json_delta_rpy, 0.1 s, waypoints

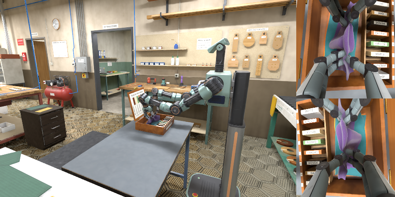R 612 -25 909, -10 33 -94, 99 -3 -12, 0, tips 0 -5 146, 12 8 148, -12 7 148. L 612 75 904, -10 -39 -91, -99 1 10, 0, tips 0 5 143, 12 -7 145, -12 -6 145. Base. Camera 14 1407 1458, 41 -88 -24, -91 -42 0

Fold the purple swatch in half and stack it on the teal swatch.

{"right": {"position": {"x": 10.0, "y": 2.2, "z": 15.3}, "rotation": {"roll": -0.1, "pitch": -0.2, "yaw": 0.2}, "thumb": {"thumb_x": 0.0, "thumb_y": 16.2, "thumb_z": -8.4}, "index": {"index_x": 0.0, "index_y": -13.0, "index_z": -5.7}, "middle": {"middle_x": 0.0, "middle_y": -12.7, "middle_z": -5.6}}, "left": {"position": {"x": 10.8, "y": 5.2, "z": 19.8}, "rotation": {"roll": 3.9, "pitch": -1.7, "yaw": -0.1}, "thumb": {"thumb_x": 0.0, "thumb_y": -7.1, "thumb_z": -3.3}, "index": {"index_x": 0.0, "index_y": 6.8, "index_z": -3.0}, "middle": {"middle_x": 0.0, "middle_y": 6.5, "middle_z": -2.1}}, "base": {"forward": 0.1, "left": 0.2, "turn_left": 0.0}}
